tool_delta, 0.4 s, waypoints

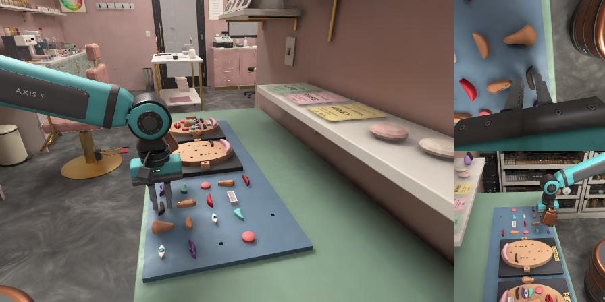R -162 387 507, 0 100 0, -97 0 -26, 21. Camera 418, 0 43 90, 100 1 0

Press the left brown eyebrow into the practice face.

R500501504500500500500
